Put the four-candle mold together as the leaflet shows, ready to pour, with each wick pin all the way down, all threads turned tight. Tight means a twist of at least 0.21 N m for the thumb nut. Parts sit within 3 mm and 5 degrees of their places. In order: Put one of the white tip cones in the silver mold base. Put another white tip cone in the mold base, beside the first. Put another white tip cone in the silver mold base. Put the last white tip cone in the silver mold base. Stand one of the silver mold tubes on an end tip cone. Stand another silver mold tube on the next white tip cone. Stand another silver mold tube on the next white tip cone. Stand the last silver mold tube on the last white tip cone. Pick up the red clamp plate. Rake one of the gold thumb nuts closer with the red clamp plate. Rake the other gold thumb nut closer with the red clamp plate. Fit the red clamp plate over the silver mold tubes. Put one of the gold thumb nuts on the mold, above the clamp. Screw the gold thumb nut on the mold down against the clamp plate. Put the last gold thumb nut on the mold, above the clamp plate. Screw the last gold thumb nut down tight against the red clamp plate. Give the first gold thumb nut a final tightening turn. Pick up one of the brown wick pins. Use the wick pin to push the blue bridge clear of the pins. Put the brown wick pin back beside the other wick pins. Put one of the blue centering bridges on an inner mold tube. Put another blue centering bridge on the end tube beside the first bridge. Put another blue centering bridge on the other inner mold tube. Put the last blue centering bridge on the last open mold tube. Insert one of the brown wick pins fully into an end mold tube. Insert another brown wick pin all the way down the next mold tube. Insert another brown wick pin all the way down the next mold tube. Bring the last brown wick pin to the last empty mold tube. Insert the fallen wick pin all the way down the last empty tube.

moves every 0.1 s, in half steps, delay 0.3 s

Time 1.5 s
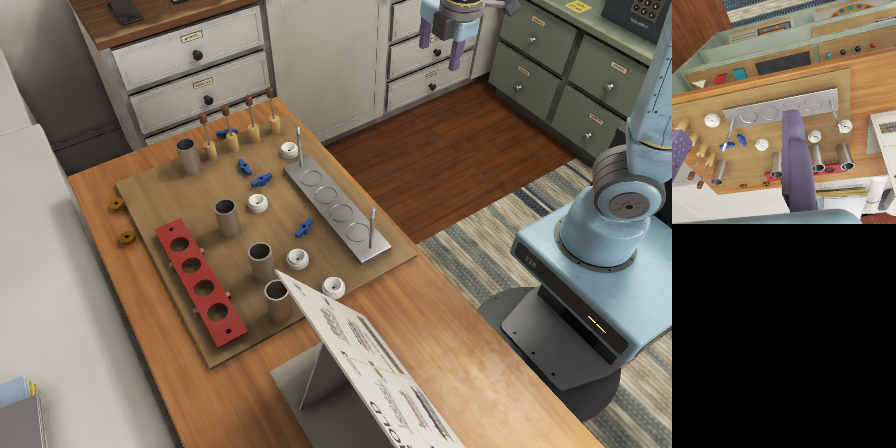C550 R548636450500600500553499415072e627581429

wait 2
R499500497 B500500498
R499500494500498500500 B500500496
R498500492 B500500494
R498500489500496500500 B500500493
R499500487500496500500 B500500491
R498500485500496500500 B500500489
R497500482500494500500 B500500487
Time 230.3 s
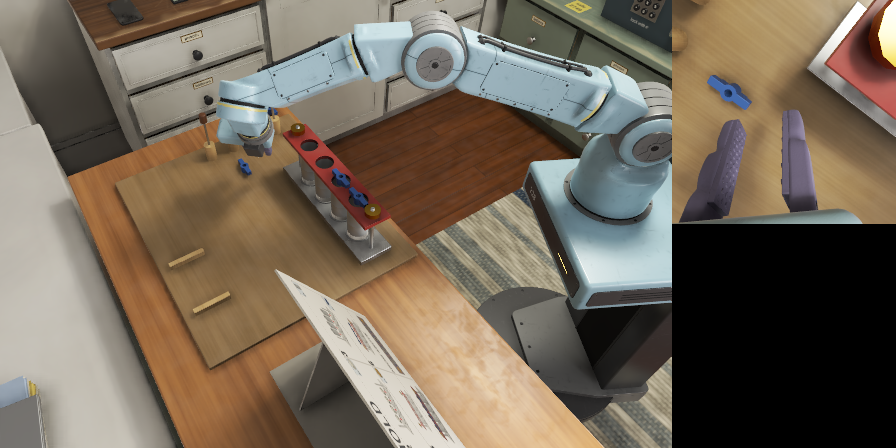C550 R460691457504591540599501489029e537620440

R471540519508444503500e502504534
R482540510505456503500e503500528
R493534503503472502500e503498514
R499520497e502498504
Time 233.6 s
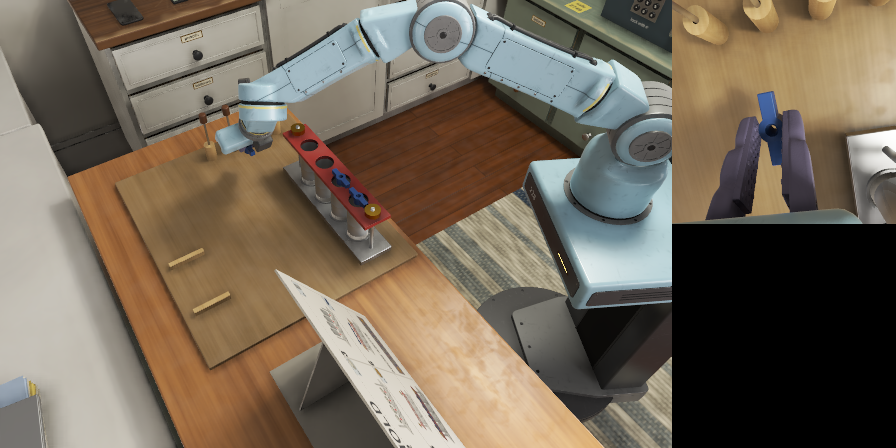C550 R452691463473586542584500554017e540613447

R587462456
R587462456
R585466457
R581480459
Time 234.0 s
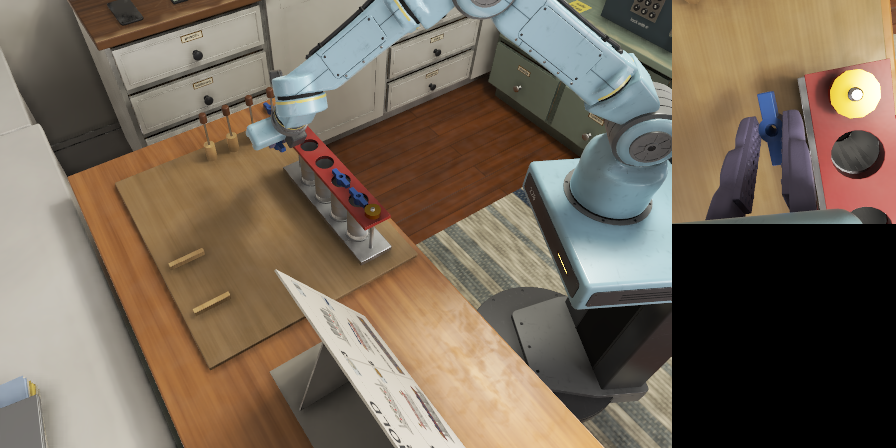C550 R472680453473586542584500554017e552592443

R569498466
R542518479
R514528493
R501524498
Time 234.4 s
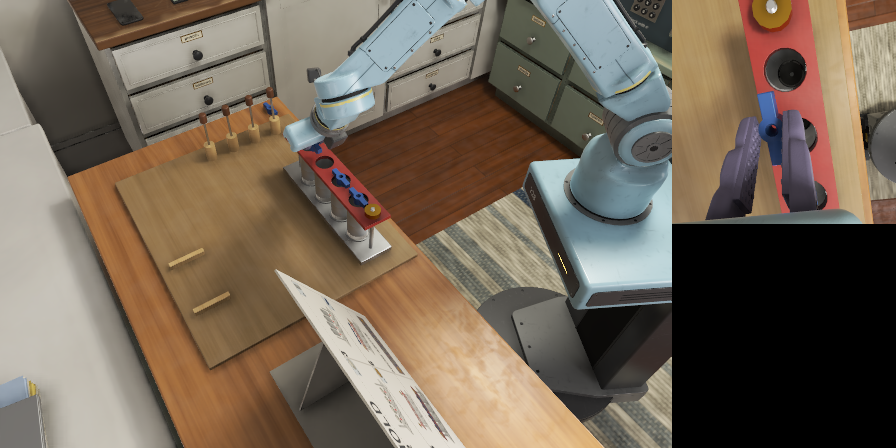C550 R490674444473586542584500554017e565578438

hold
hold
hold
R497506501501502503500
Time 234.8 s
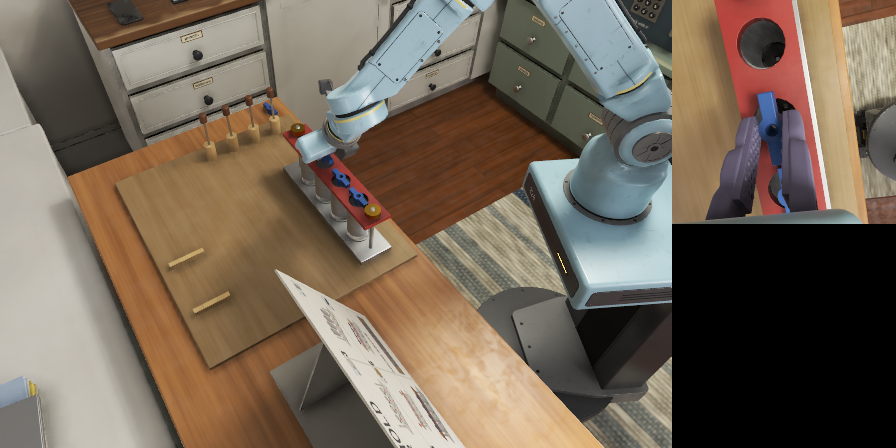C550 R493678443474587542584499554017e565577436

R497510501500502507500
R497512501
R500510500
R500512500
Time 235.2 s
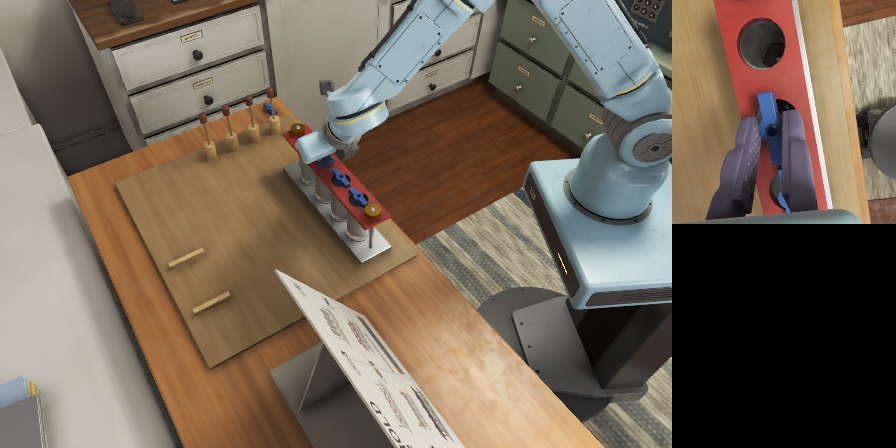C550 R493679443472586543585501553017e565577436

R502510501500502500510
R502506501500502500508
hold
hold
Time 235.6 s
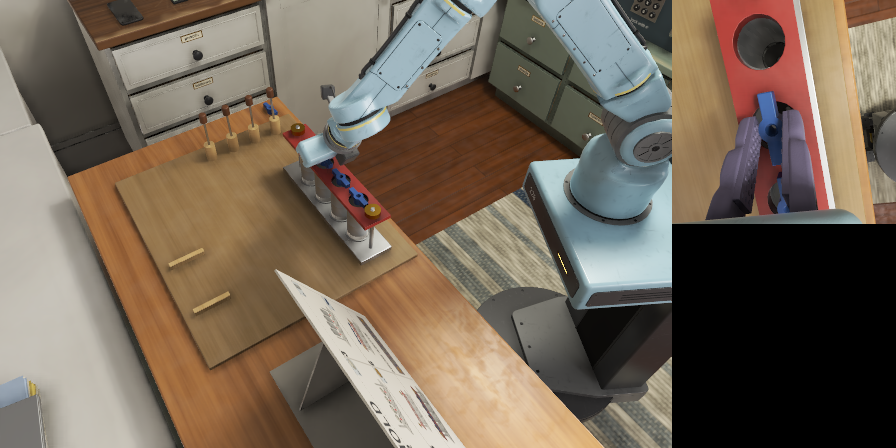C550 R493681443471586543585502553017e564578435

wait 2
R502496501
R502490501
R502468501
R497452508500498500503
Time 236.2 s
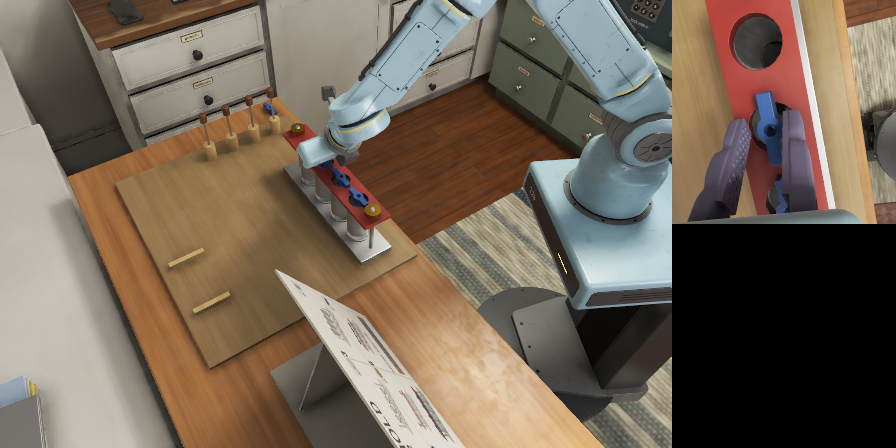C550 R493682443471586543585502553025e564579435

R482458539498496499500
R465478573496494495500
R454494594494494494500e485520571
R453500596494494494500
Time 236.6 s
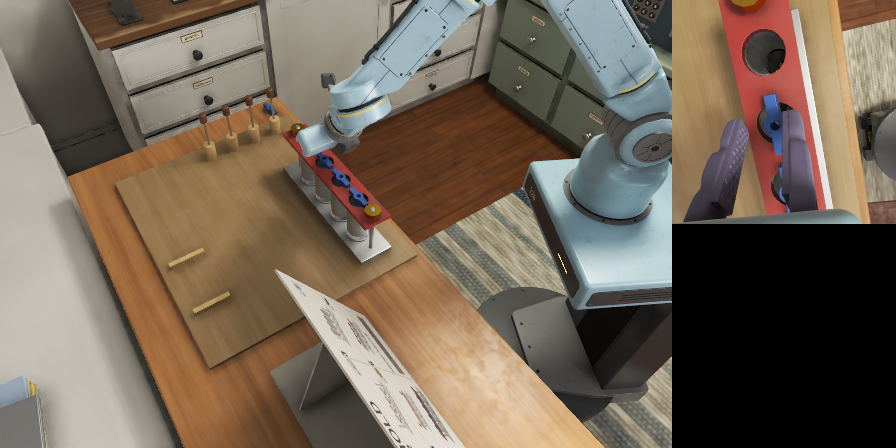C550 R493674444471586542584502554028e567576436

R455502597496492495500
R455504597495492497500
R455504597495492497500
R455504597495492497500
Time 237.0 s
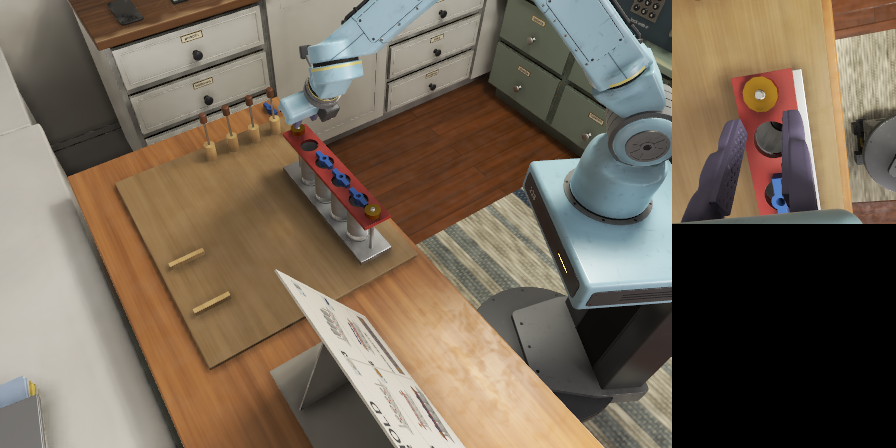C550 R483673465473589538582500557028e565579449

R454504594494492494500
R454504594494492494500
R455506592495492497500
R456506591495492497500
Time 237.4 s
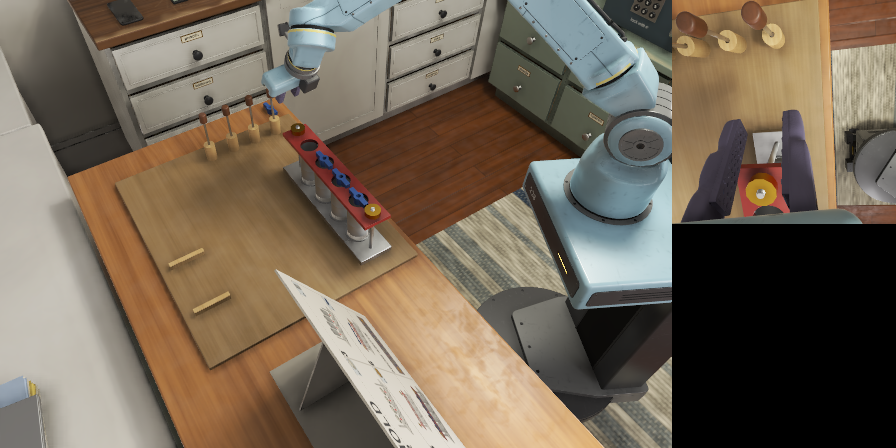C550 R473674486474591532578500562028e560588464

R462514582498494496500
R465526570498494496500
R470538559497494498500
R476566549
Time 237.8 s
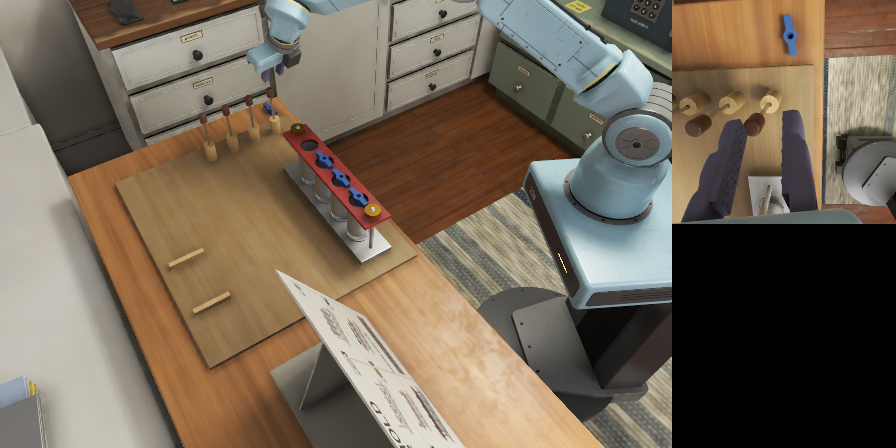C550 R463675506476593527575500566028e554604476

R483588534500498500500
R489598517
R497592505
R500570500500500500500
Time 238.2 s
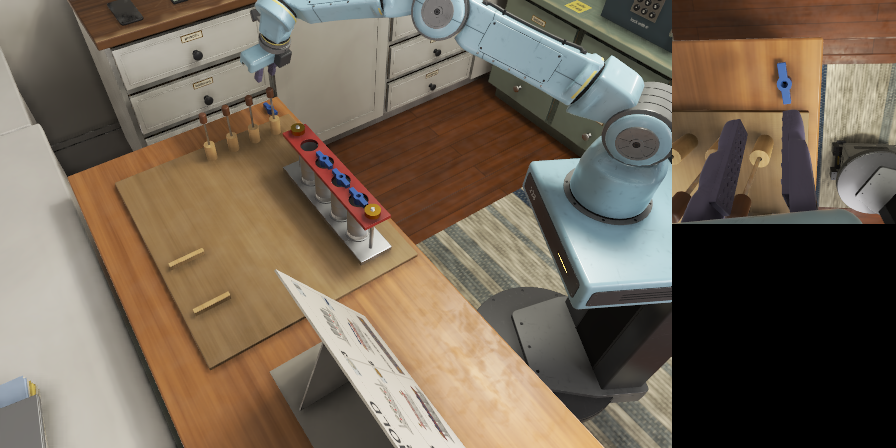C550 R458684517477594524573500569028e547625480

R500542500
R500518500
hold
hold
